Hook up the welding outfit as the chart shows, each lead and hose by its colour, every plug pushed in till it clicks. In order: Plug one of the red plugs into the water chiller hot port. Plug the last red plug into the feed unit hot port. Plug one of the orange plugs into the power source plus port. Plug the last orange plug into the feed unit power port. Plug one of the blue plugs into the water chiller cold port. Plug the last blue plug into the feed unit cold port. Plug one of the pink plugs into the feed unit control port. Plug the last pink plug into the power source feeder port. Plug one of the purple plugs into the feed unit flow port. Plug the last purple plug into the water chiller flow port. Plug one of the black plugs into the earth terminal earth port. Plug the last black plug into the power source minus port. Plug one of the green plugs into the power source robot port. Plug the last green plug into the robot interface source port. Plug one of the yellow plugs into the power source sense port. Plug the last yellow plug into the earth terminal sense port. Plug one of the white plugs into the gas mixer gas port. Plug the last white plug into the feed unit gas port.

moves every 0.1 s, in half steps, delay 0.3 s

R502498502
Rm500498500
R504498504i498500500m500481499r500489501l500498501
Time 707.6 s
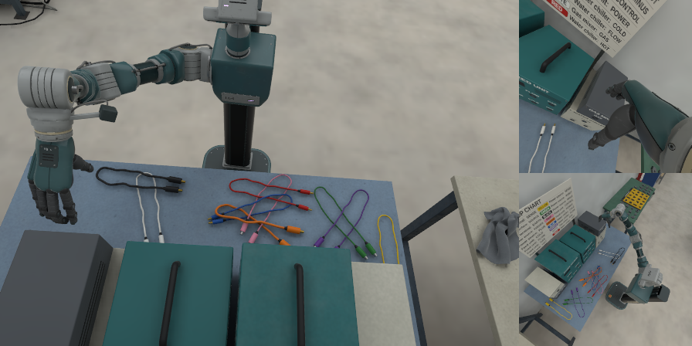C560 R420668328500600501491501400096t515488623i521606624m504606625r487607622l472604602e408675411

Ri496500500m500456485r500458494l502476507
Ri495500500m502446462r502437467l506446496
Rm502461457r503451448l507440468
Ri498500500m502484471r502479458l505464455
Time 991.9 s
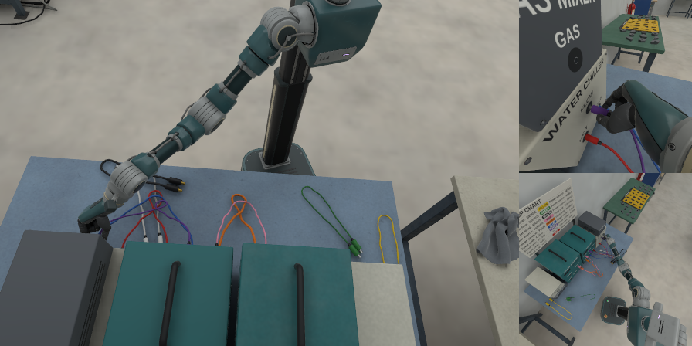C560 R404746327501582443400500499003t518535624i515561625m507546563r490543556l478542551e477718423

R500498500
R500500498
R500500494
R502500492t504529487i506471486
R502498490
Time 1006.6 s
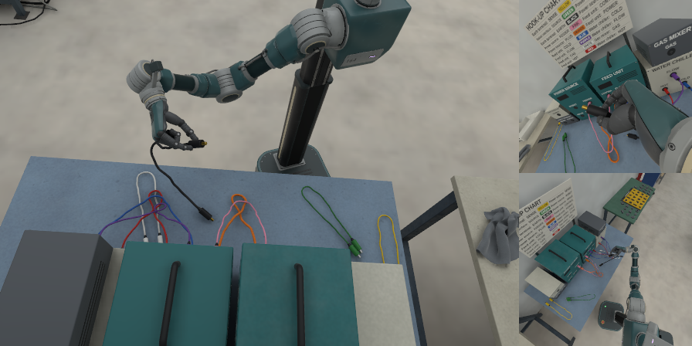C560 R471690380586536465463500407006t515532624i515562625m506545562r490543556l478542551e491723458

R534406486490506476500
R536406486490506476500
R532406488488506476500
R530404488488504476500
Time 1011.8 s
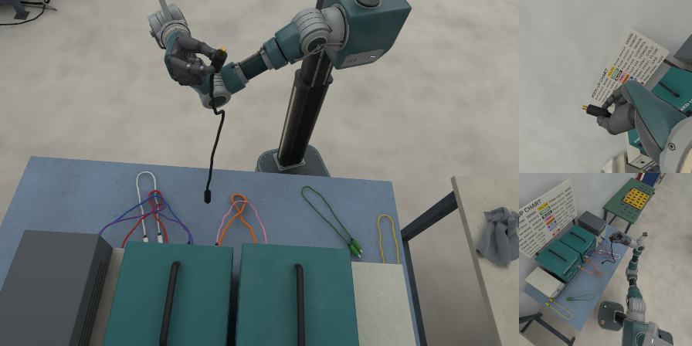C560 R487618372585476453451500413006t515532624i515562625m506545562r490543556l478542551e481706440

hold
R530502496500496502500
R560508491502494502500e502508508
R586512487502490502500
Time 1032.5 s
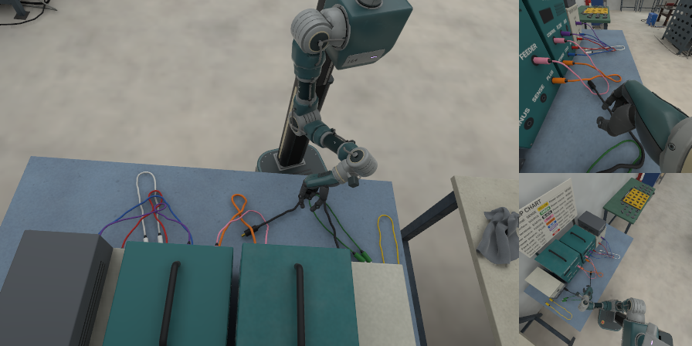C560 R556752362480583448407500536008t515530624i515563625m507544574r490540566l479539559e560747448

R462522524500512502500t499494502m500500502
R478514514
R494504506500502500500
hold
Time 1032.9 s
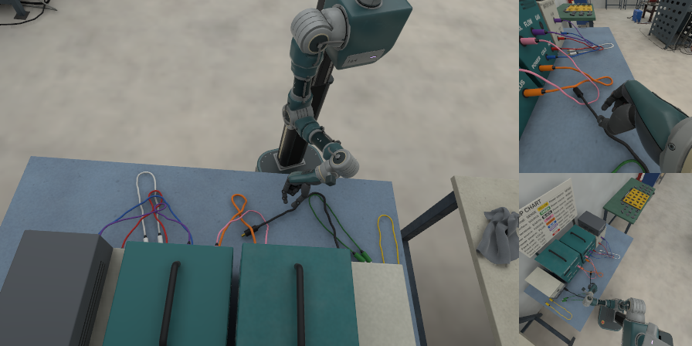C560 R544759368474583450412501547008t515531625i516563625m506544574r490540566l479539560e555748454

R502498502
R500500502
R496512496
R492526488
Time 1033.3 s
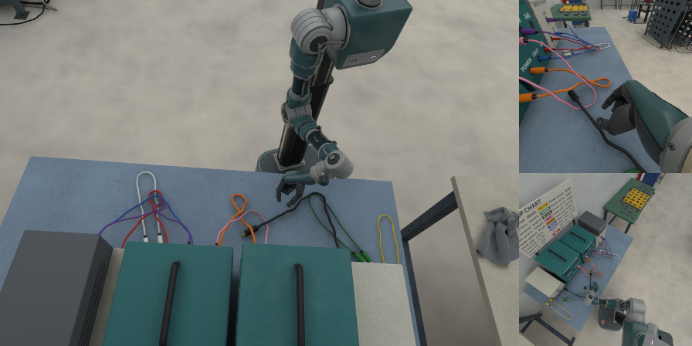C560 R542760369473582450413500549009t515530625i515564626m506544574r490540566l479539560e555749455

R488536480
R486540478500502500500
R486538480
R490532482
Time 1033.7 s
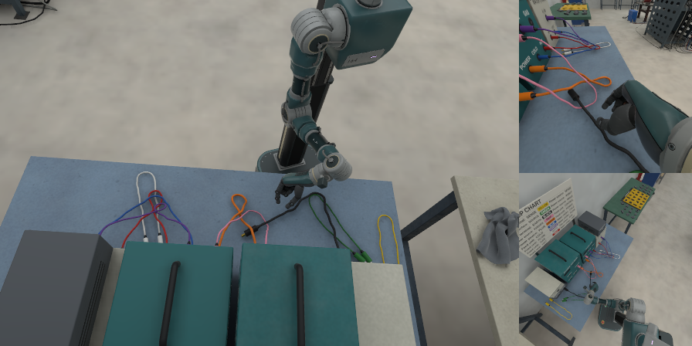C560 R541763368473583451413500549010t515530625i515564626m506544574r490540566l479539560e555749455

R494524488
R496516494
R498506498
R500500500
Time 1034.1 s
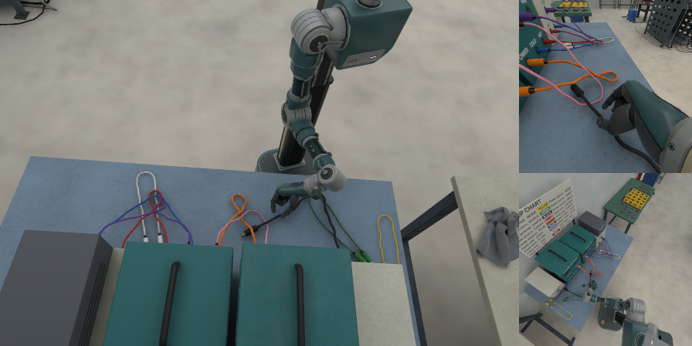C560 R538772363472583451413500549010t515530625i515564626m506544574r490540566l479539560e555748452

hold
Rt500504500i500496500
Rt500506500i500494500
Rt500506500i500494500
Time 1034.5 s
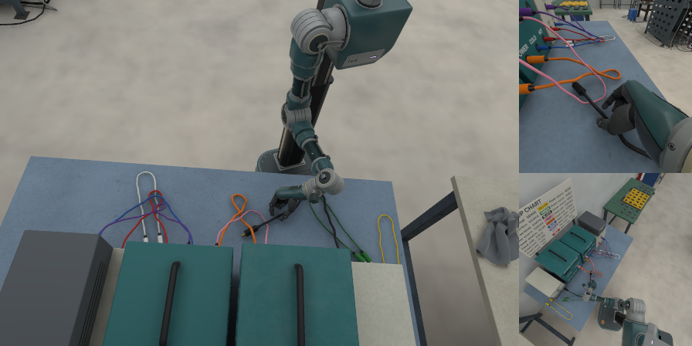C560 R537774362472583451413500549010t515530625i515564626m506544574r490540566l479539560e554748452

Rt500506500i501494500
Rt500506500i501493500
Rt500507499i501492499
Rt500509499i501491498
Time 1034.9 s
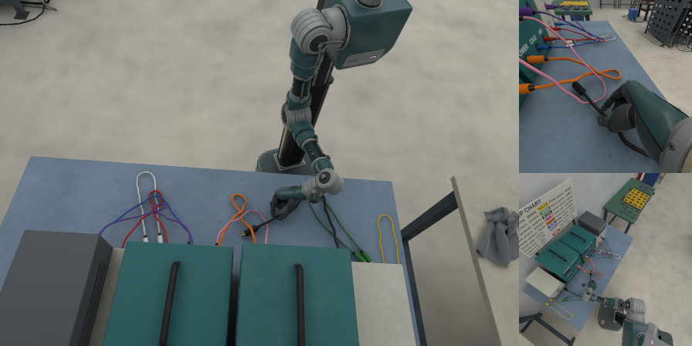C560 R537774362472583451413500549002t515535625i516559626m506544574r490540566l479539560e554748452

Ri501493498
Rt502515495i503485495m500500498r500500499l500500499
Rt503523491i504477491m500500497r500500497l501500497
Rt504527489i505472488m500500497
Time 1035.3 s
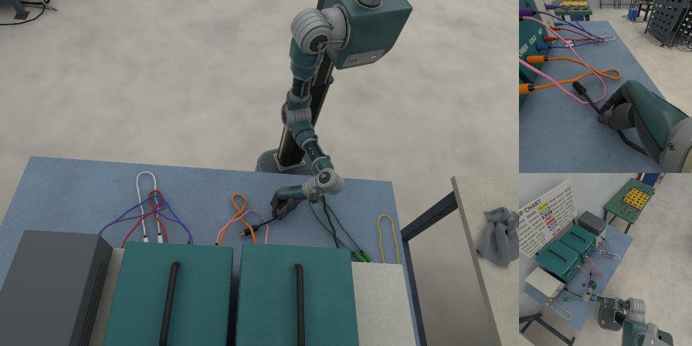C560 R537774362472583451413500549000t514536626i516556627m506544574r490540566l479539560e554748452

Rm500500497r500500497l501501497
Rm500500497r500500497l501500497
Rm500500497r500500497l500500498
Rm500500497r500500497l500500498
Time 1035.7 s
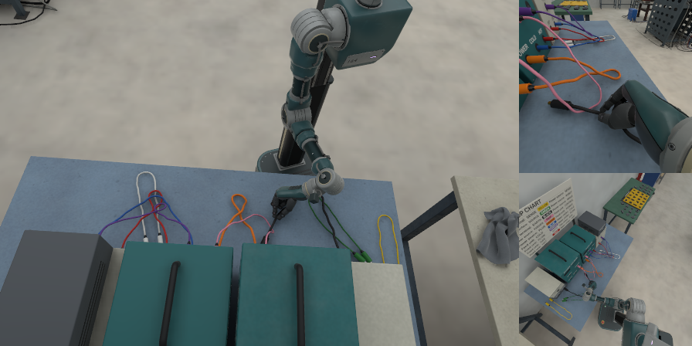C560 R537774362472583451413500549000t514538625i516554626m506544571r490540563l479539556e554748452

R502498504m500500497r500500497l500500498
R508494510m500500497l500501498e496500502
R516490518500502500500m500500497r500501498e500500506
R524484526m500500497l500501499
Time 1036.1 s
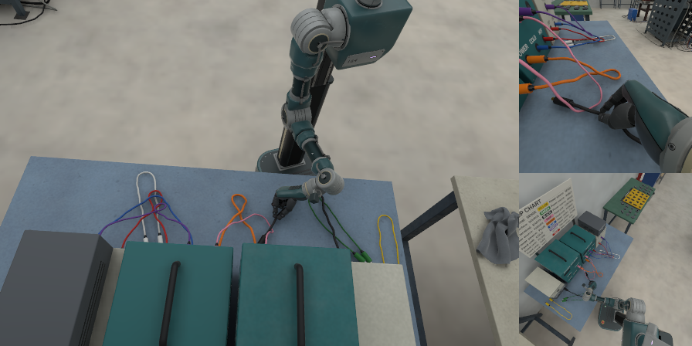C560 R537773362472583451413500549000t514538625i516554626m506544567r490540559l479539553e554748452

R530482530500502500500m500501498l500501499
R532482534r499501499e502502514
R532482534l500501499e494502514
R532482536500496502500r500501499e486502518
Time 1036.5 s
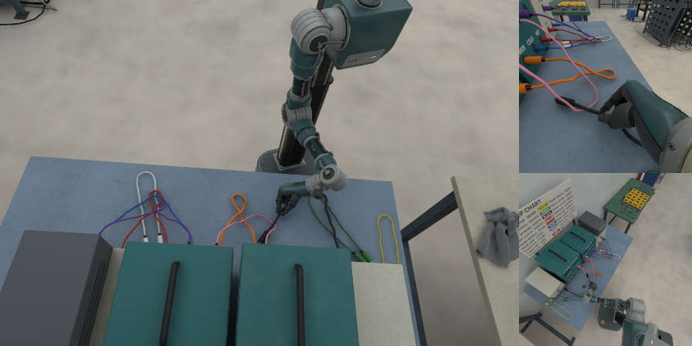C560 R541771366472583451414500550000t514538625i516554626m506544563r490541557l478541552e556748454

R536482538500490502500r500502499e490500524
R536484538500488500500e494500530
R536484536500486500500e496500530
R532482528500480500500e492500528
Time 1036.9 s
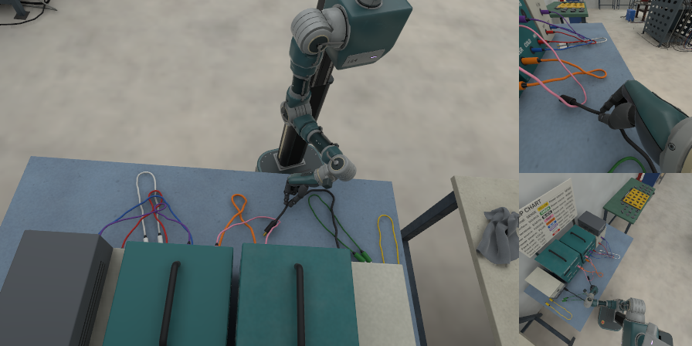C560 R548767374473582450412500548000t514538625i516554626m506545563r490542556l478542551e554749459

R526478518500474500500e494500528
R520476504500470500500e486498522
R516474496500464500500
R510476490500462500500
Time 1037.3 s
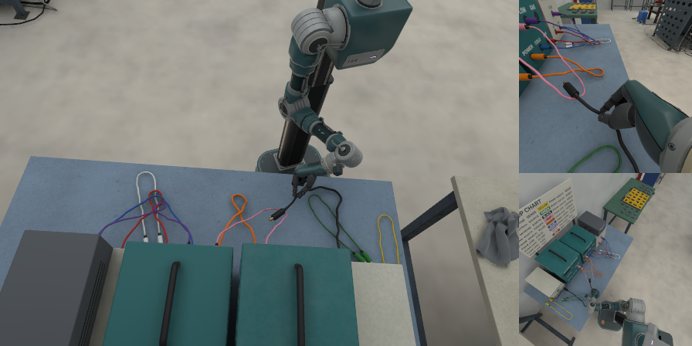C560 R555763379480583447406500535000t514538625i516554626m506545563r490543556l478542551e553749465

R506478484500464500500
R502482472500468500500e446498479
R496488462500470500500e444496469
R491496454500474500500e454496471
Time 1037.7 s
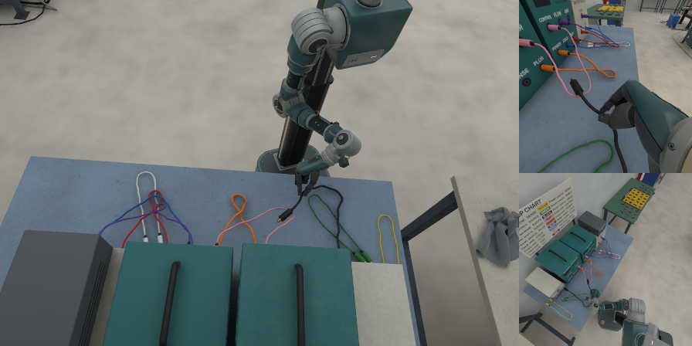C560 R557759377492583444401500514000t514538625i516554626m506545563r490543556l478542551e548748467

R489502454498478500500
R490514470498484500500
R492526490500490500500
R496538508
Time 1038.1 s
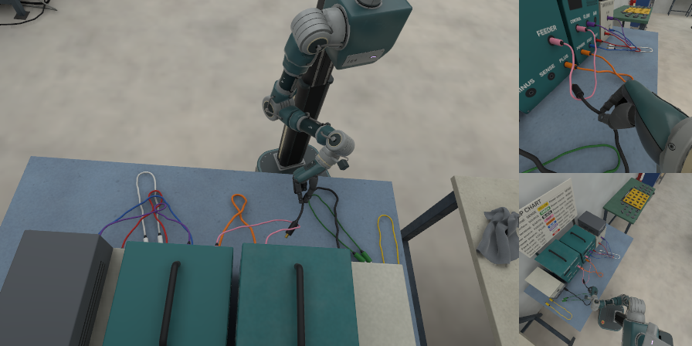C560 R557757368504583444400500493000t514538625i516554626m506545563r490543556l478542551e538748462

R498542518
R498544520e484494528
R498540518e484494524
R498538516e488496520
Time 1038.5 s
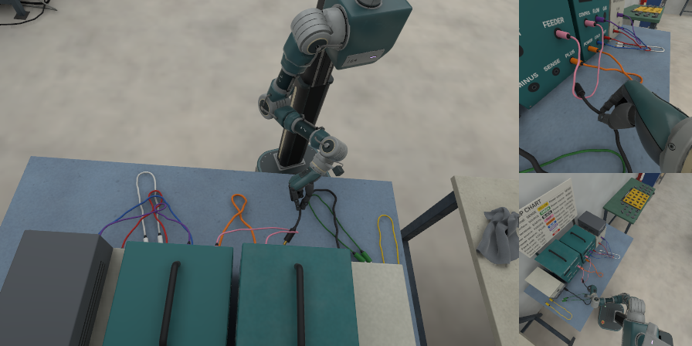C560 R555765367507583444401500487000t514538625i516554626m506545563r490543556l478542551e534747464

R500532514
R500526512
R502520510
R502512506500498500500
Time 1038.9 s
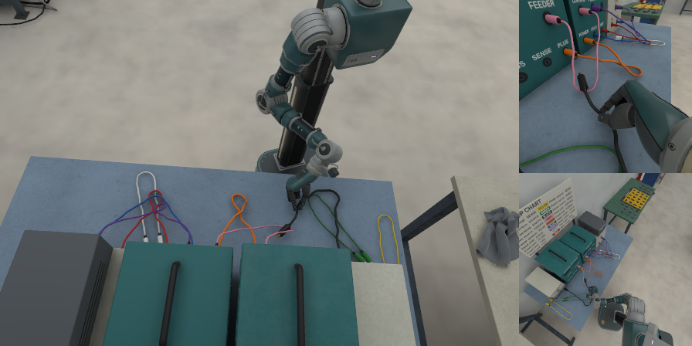C560 R554772369507583444401500487000t514538626i516554626m506545563r490543556l478542551e532746468

hold
hold
hold
hold
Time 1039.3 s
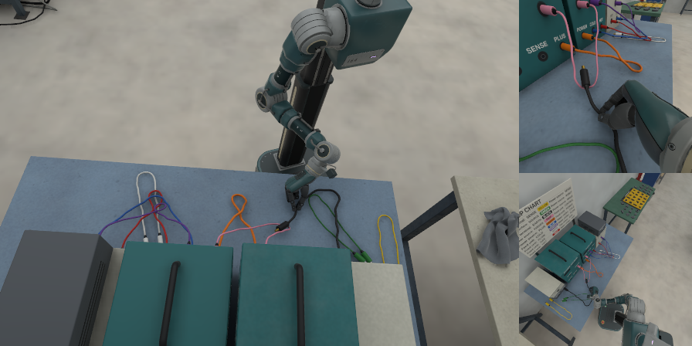C560 R554776371507583444401500487000t514538626i516554626m506545563r490543556l478542551e532746470

R490496502500506500500
R476494504500512500500
R464492506500518500500e488498492
R458490505500522502500e486498490
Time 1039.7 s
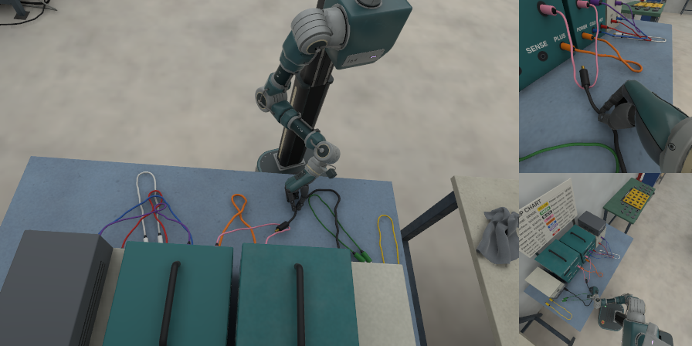C560 R553776371507583444401500489000t514538626i516554626m506545563r490543556l478542551e532746470

R456488503500522502500e496500492
R456490503500522500500e504502496
R458486505500522500500e502500496
R460482503500518500500e498500494
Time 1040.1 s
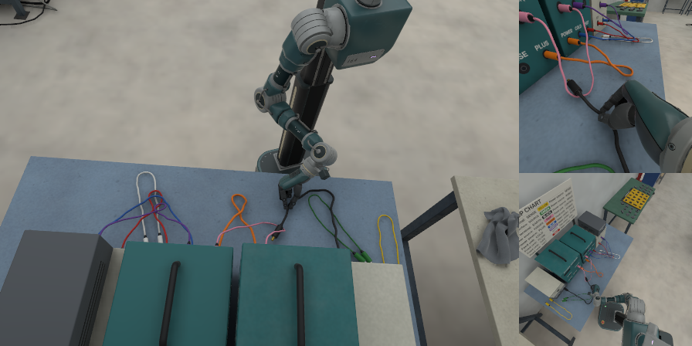C560 R546774371499583444400500502000t514538625i516554626m506545563r490543556l478542551e530746469

R464476502500512500500e492498494
R468468500
R476458500
R484454498498498502500
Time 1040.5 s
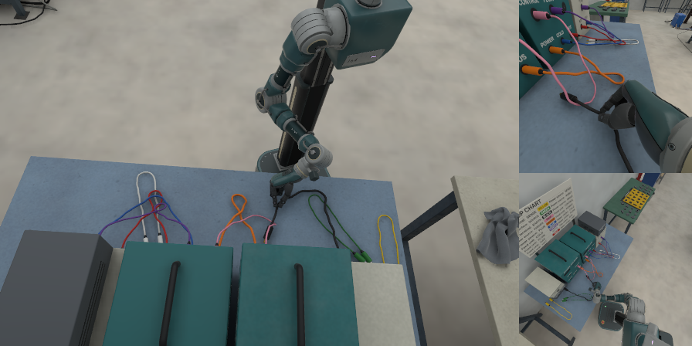C560 R536771372491583445401500516000t514538625i516554626m506545563r490543556l478542551e531746468

R490446494498494502500
R496440490498492502500e498502484
R498438490498492500500e524508486
R500438490498492500500e528508484
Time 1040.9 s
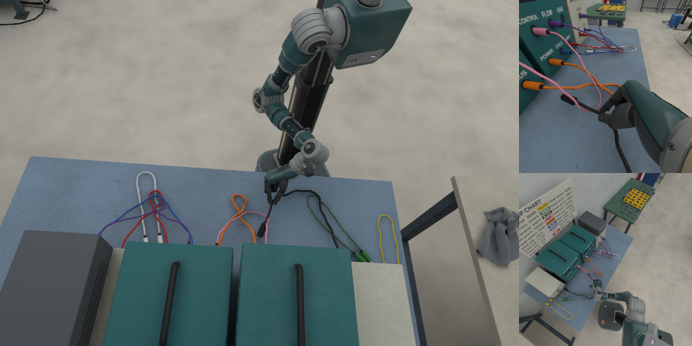C560 R531761371491582444401500515000t514538625i516554626m506545563r490543556l478542551e528745466

R500436492496492502500e510502478
R500436494496494502500e494498472
R500436500496494500500e500500476
R504438504494492500500e510502480
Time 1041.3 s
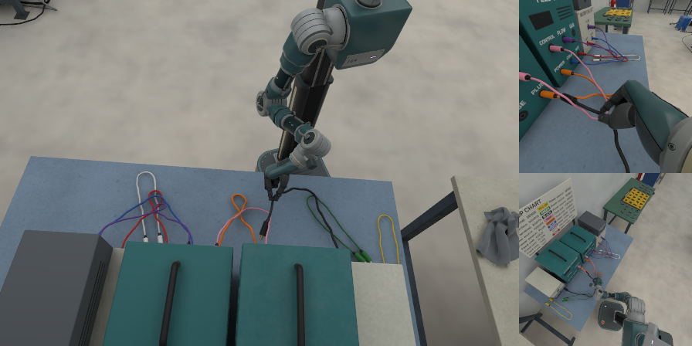C560 R531748368494582442400500510000t514538625i516554626m506545563r490543556l478542551e532746462

R506446506494492502500e520504486
R504458506496494502500
R502476504
hold
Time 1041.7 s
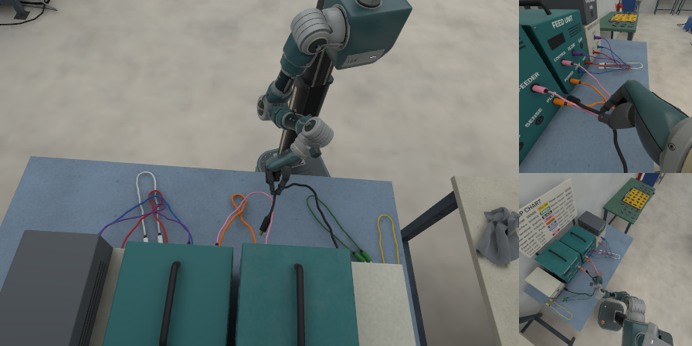C560 R531737368497580440400500505000t514538625i516554626m506545563r490543556l478542551e532747458

hold
R502498502
hold
hold
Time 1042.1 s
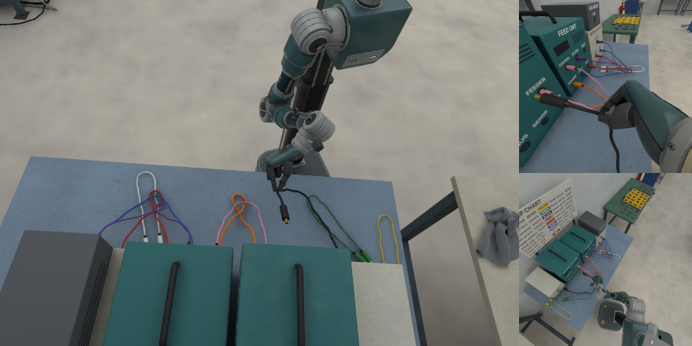C560 R531733368498579439400500504000t514538625i517552626m506545563r490543556l478542551e534747456

Rt505521491
hold
hold
Rt506517493i503484493
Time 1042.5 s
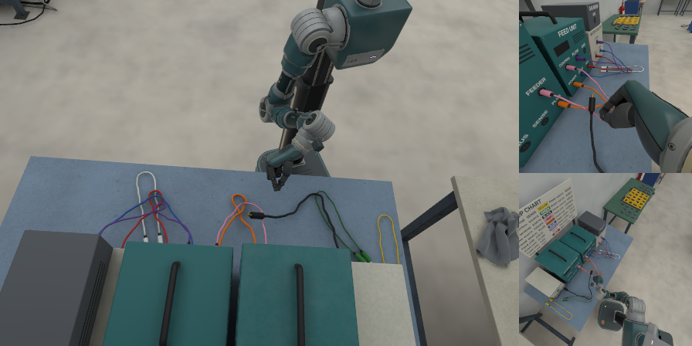C560 R531732368497579439400500504000t511543624i517549625m506545563r490543556l478542551e534747456

Rm500500501r500500501l500500501
hold
Rt505508498i501493497m500500499r500501499l500501499
Rt505502499i501499499m500500499r500500499l501500500
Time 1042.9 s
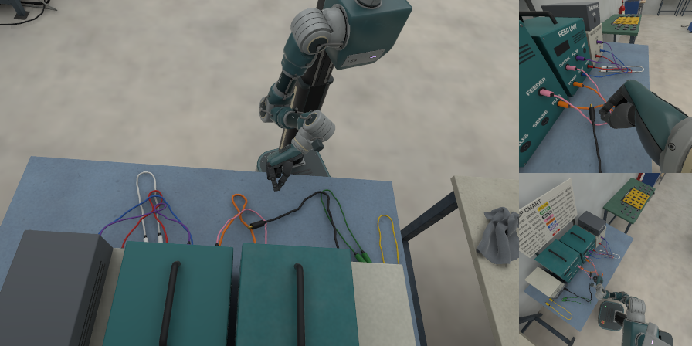C560 R531732368497579439400500504000t510543624i517549625m506545563r490543556l478542551e534747456

Rt504503499i501498499m500499503r500499502l501499502
Rm500499504r500498504l501498503
Rm500499504 B499508500
Rm500500502l500499502 B498522500
Rr500500501l500500501 B497538500
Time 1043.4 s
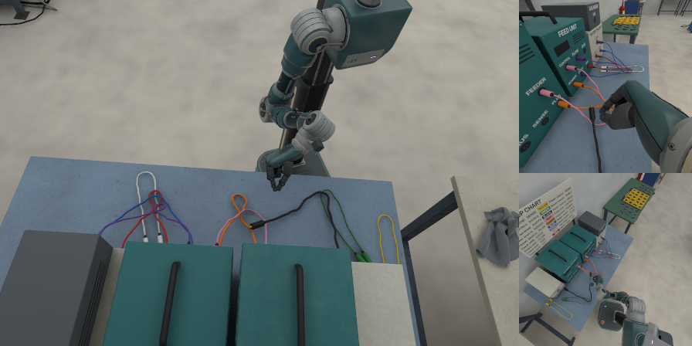C560 R531732368497579439400500504000t512541624i518551625m506544565r490542558l479541552e534747456

Rm500500501 B496550500
Ri501497499 B495556500
B495555500
Rt502503498 B495547500
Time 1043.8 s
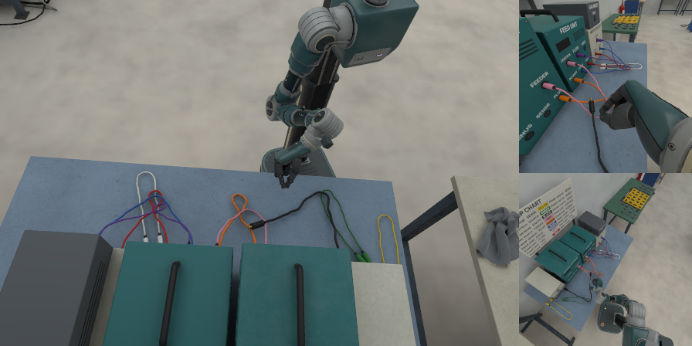C560 R544732373498579439400500503000t512541624i518551625m506544568r490542560l478540554e547747461

B497534500
B498518500
Rt502503499
hold
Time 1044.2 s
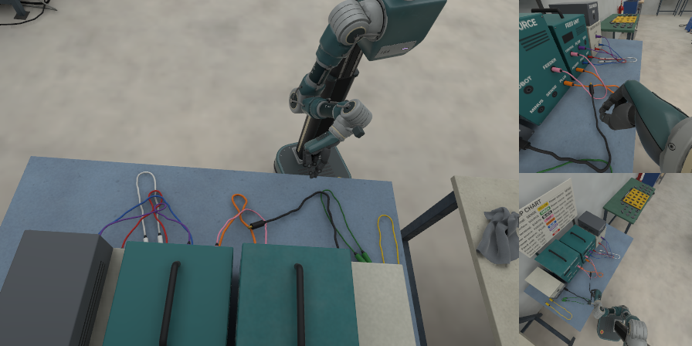C560 R562732381497579439400499504000t512541623i518551625m506544568r490542560l478540555e563747468

hold
hold
hold
hold
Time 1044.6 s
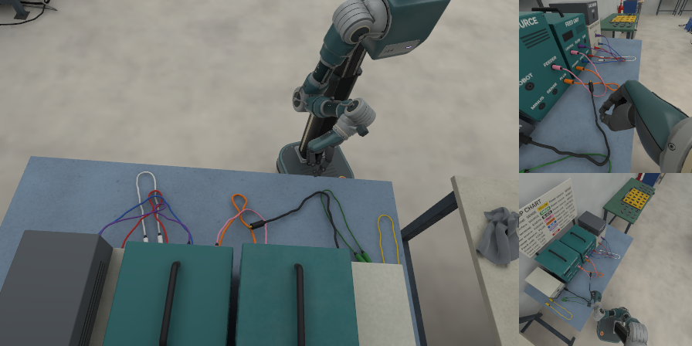C560 R563733381498579439400500504000t512541623i518551625m506544568r490542560l478540555e566747470

hold
hold
R494508496502508500500
R488516490502518500500t502500500i501501500m500500502r500499502l501500502
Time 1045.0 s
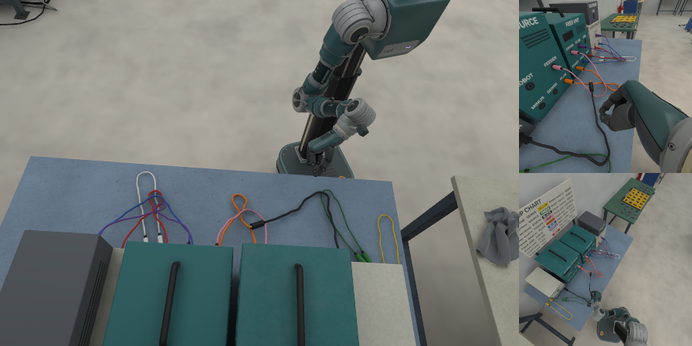C560 R564732382497579439400500504000t512541623i518551625m506544568r490542560l478540555e567747470

R482524484504528500500t502494500i500507501m500500504r500498503l501499504
R478530482504532498500t501493500i499508501m500500506r500499505l500499504
R476532478504534498500t501490501i498512501r500499503
R476532478504534498500t500495501i498505500r500500502l500500502e521498460
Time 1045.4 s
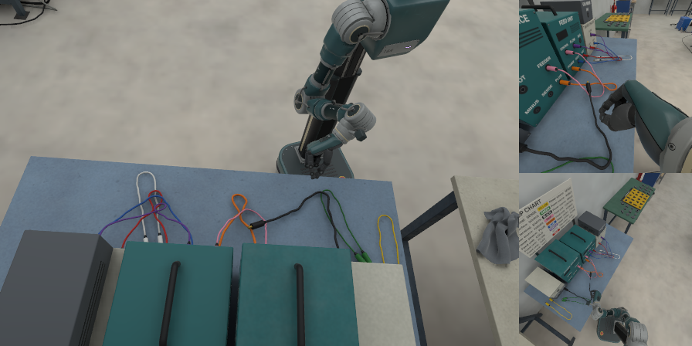C560 R562735380492580440401499512000t513540623i519552625m506544569r490541562l479540556e568747468

R476532480506534498500t501494501i498506500
R474532480504534498500t500498500i498502499
R474534480504534498500t501497500i499503499
R474534478504534498500t500498500i499502500
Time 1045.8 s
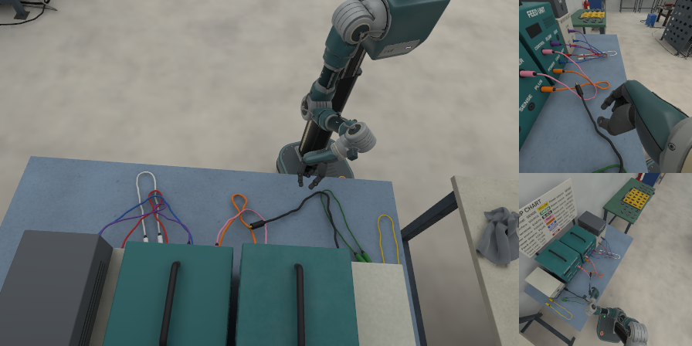C560 R556742375479582447407500536007t514531624i517562626m506544574r490540566l479539560e574747461

R474534478504534496500
R474536478504534496500
R474536478504534496500
R474532480504534496500
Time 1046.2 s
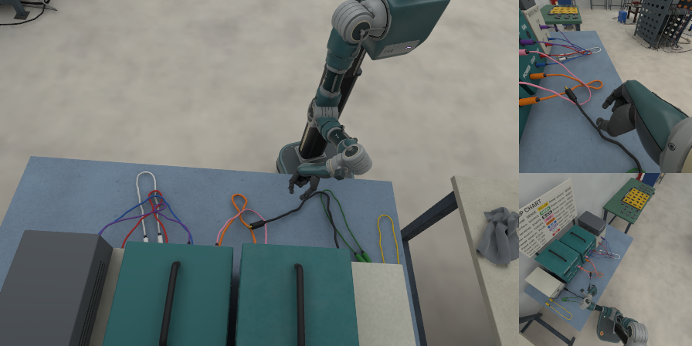C560 R550750371468584456419500558012t515528624i515566626m506544575r490540566l479539560e579746452

R478528482502528496500
R482522486500522498500t500501500
R490512494500512498500
hold
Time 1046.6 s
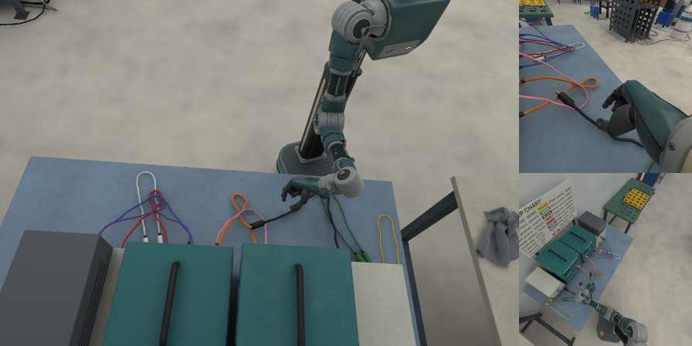C560 R544758365461587469437500578013t515528624i515566626m506544575r490540566l479539560e584741439

R502498504500500500500
hold
R502500502
R496510498
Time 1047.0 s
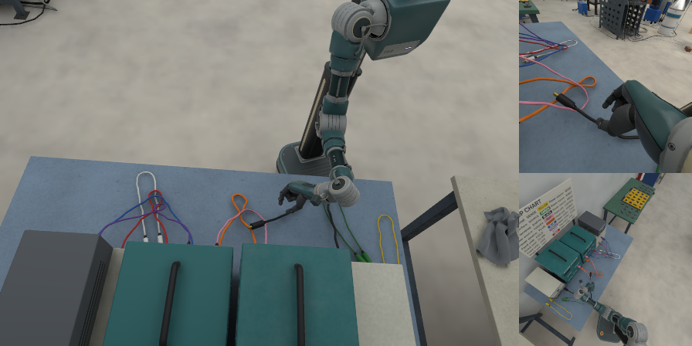C560 R542760364460587471441500581012t515528624i515566626m506544575r490540566l479539560e584740437

R488522494
R482532490
R480538488
R482538488
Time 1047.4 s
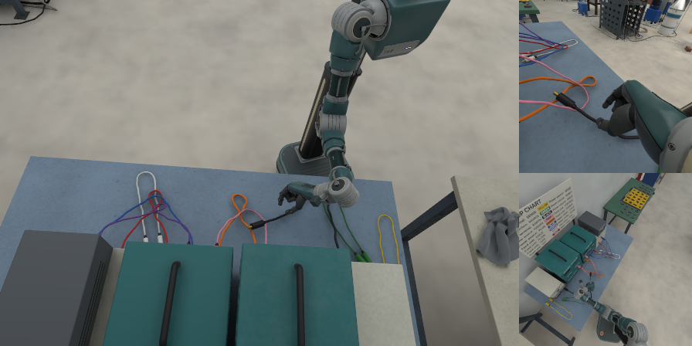C560 R541763364460587471441500581012t515528624i515566626m506544575r490540566l479539560e584740437

R484536488
R486530490
R486524492
R490518496
